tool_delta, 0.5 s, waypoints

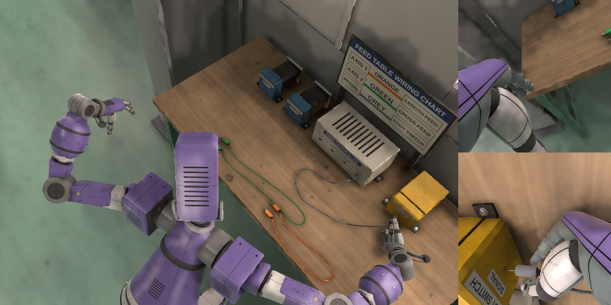R 599 1515 575, 11 0 99, 0 100 0, 13, tips 15 27 124, 15 67 126, 6 43 73, -10 40 66. L -416 1343 918, 0 100 0, -61 0 -79, 96, tips 15 12 123, 21 -106 124, 4 -106 125, -13 -107 122. Base. Camera 1565, 0 86 50, 100 1 0

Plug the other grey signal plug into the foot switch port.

R500501500500500500492t500505500i501492500m500500500r500500500 B500500500
